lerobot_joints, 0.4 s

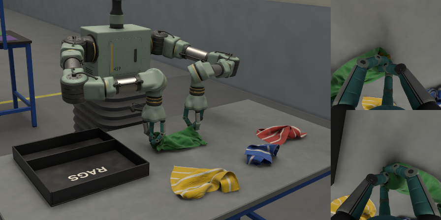R joints 80 28 -83 104 -137 116 127, 476 -98 39, 0 0 -100, 0 100 0, 7, tips 0 17 134, 10 0 141, -7 -3 141. L joints 79 30 -82 106 -137 117 126, 472 111 44, 0 0 -100, -1 100 0, 4, tips 0 -16 135, 6 2 140, -7 5 138. Torso joints 344. Base. Camera 1580 -873 655, -75 56 -34, 59 81 4
{"right_j1.pos": 79.8, "right_j2.pos": 27.6, "right_j3.pos": -83.1, "right_j4.pos": 104.1, "right_j5.pos": -136.9, "right_j6.pos": 115.5, "right_j7.pos": 127.2, "right_grip.pos": 5, "right_thumb_x.pos": 0.0, "right_thumb_y.pos": 16.9, "right_thumb_z.pos": 134.4, "right_index_x.pos": 10.0, "right_index_y.pos": 0.1, "right_index_z.pos": 141.2, "right_middle_x.pos": -7.1, "right_middle_y.pos": -2.5, "right_middle_z.pos": 141.3, "left_j1.pos": 79.4, "left_j2.pos": 29.7, "left_j3.pos": -81.7, "left_j4.pos": 105.9, "left_j5.pos": -137.3, "left_j6.pos": 116.8, "left_j7.pos": 126.4, "left_grip.pos": 3, "left_thumb_x.pos": 0.0, "left_thumb_y.pos": -16.0, "left_thumb_z.pos": 134.6, "left_index_x.pos": 5.7, "left_index_y.pos": 2.3, "left_index_z.pos": 139.7, "left_middle_x.pos": -6.6, "left_middle_y.pos": 5.2, "left_middle_z.pos": 138.2, "t1.pos": 344.2, "forward.pos": 0.0, "left.pos": 0.0, "turn_left.pos": 0.0}

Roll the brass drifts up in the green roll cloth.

{"right_j1.pos": 82.9, "right_j2.pos": 29.9, "right_j3.pos": -82.2, "right_j4.pos": 105.9, "right_j5.pos": -134.7, "right_j6.pos": 117.7, "right_j7.pos": 125.7, "right_grip.pos": 20, "right_thumb_x.pos": 0.0, "right_thumb_y.pos": -29.6, "right_thumb_z.pos": 145.8, "right_index_x.pos": 19.4, "right_index_y.pos": 13.9, "right_index_z.pos": 147.6, "right_middle_x.pos": -20.3, "right_middle_y.pos": 14.3, "right_middle_z.pos": 147.6, "left_j1.pos": 82.1, "left_j2.pos": 32.1, "left_j3.pos": -81.0, "left_j4.pos": 107.5, "left_j5.pos": -135.2, "left_j6.pos": 118.7, "left_j7.pos": 124.8, "left_grip.pos": 13, "left_thumb_x.pos": 0.0, "left_thumb_y.pos": 17.7, "left_thumb_z.pos": 145.5, "left_index_x.pos": 19.6, "left_index_y.pos": -8.9, "left_index_z.pos": 146.2, "left_middle_x.pos": -19.5, "left_middle_y.pos": -8.9, "left_middle_z.pos": 146.3, "t1.pos": 344.3, "forward.pos": 0.2, "left.pos": 0.0, "turn_left.pos": 0.0}
